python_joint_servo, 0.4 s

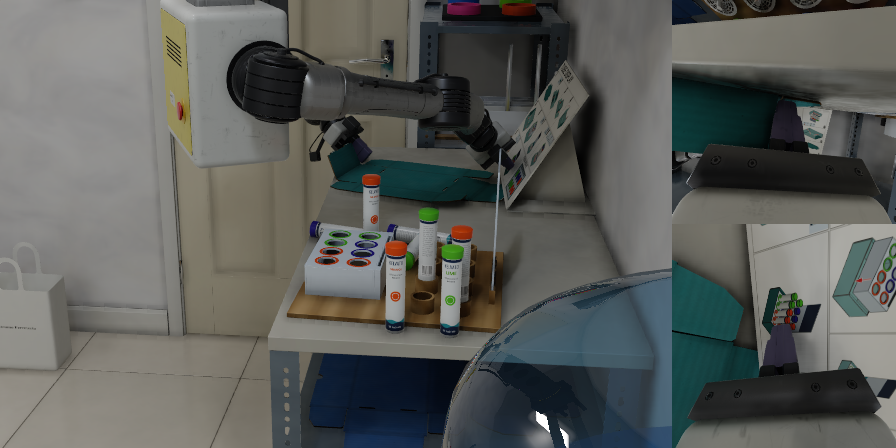R joints 80 -10 -110 49 44 -40 7, 702 152 921, 72 25 -65, 69 -22 69, 0. L joints -12 60 2 106 96 -48 129, 443 417 894, 53 -58 -62, 74 67 1, 0. Torso joints 359. Base. Camera -374 -1730 1528, 31 89 -34, 94 -33 0
right.servo_j([1.395, -0.170, -1.914, 0.849, 0.763, -0.699, 0.129])
right.gripper.move(0.000)
left.servo_j([-0.215, 1.047, 0.042, 1.850, 1.677, -0.836, 2.251])
left.gripper.move(0.000)
torso.move(0.359)
base.move(0.000, 0.000, 0.000)

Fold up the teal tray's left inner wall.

right.servo_j([1.387, -0.166, -1.919, 0.802, 0.768, -0.670, 0.100])
right.gripper.move(0.005)
left.servo_j([-0.226, 1.046, 0.040, 1.872, 1.660, -0.821, 2.283])
